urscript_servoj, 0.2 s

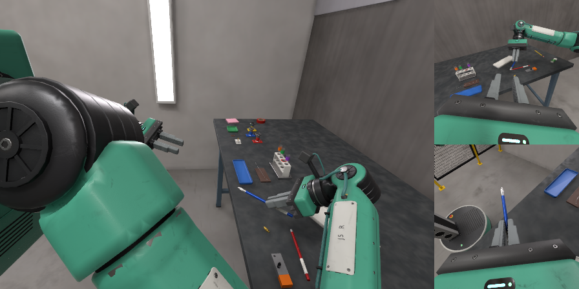R joints -26 42 48 106 -80 97 -74, 354 -535 124, 36 67 -64, 89 -45 3, 7. L joints 37 3 -55 104 -105 50 -52, 433 -251 232, -12 -97 -20, -93 18 -31, 25. Torso joints 658. Camera -98 -409 517, 89 7 -45, 10 -99 5
servoj([-0.4608, 0.7265, 0.8392, 1.8475, -1.3894, 1.6969, -1.2852]) # right
rq_move(240) # right
servoj([0.6499, 0.0514, -0.9579, 1.8120, -1.8325, 0.8717, -0.9079]) # left
rq_move(198) # left
set_torso([0.658])

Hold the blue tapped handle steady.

servoj([-0.4585, 0.7867, 0.7901, 1.8649, -1.2953, 1.7089, -1.3109]) # right
rq_move(255) # right
servoj([0.6326, -0.0235, -1.0080, 1.6964, -1.7973, 0.8385, -1.0289]) # left
